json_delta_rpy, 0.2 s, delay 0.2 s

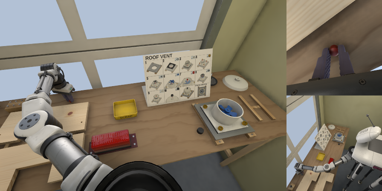R 801 406 20, 1 0 -100, 27 96 0, 16. Base. Camera 250 -7 605, 68 -6 -73, -9 -100 0

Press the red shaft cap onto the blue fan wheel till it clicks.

{"arm": {"position": {"x": -9.9, "y": -20.1, "z": 18.0}, "rotation": {"roll": 4.4, "pitch": -3.8, "yaw": -15.4}, "grip": 0.00}}
